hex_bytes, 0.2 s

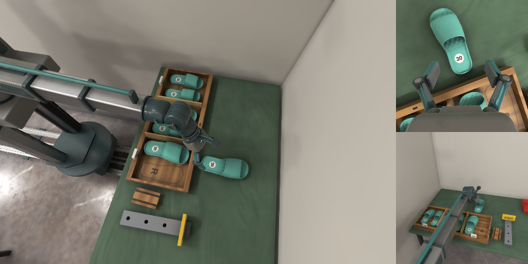R 41 710 223, 44 84 -31, -51 -5 -86, 85. Base. Camera 810, 0 91 42, 100 0 0

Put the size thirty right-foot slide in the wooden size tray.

8B07DF88A9488136741D6800800800
